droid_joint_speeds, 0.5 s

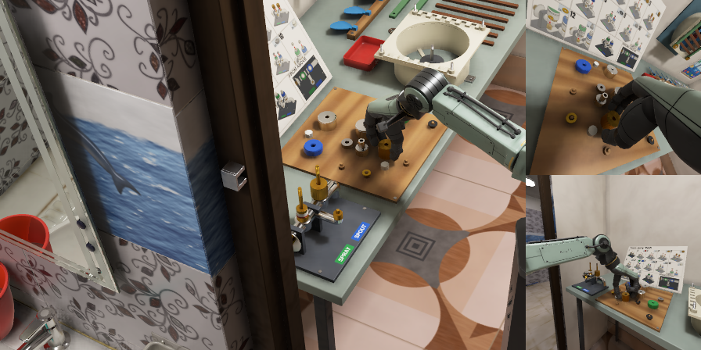R joints -52 -4 104 -12 -65 19, 384 362 29, 0 -1 -100, 82 57 0, 44, tips 20 25 148, 31 88 150, 8 88 150, -13 48 79. Torso joints 789. Camera -1084 283 1347, 71 18 -68, 15 -98 -10

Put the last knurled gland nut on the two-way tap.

[0.01, 0.00, 0.00, 0.02, 0.01, -0.03, 0.73, 0.000, 0.010, 0.000, 0.000, -0.015, 0.001, 0.000, -0.014, 0.000, 0.000, 0.000, 0.000, 0.000]
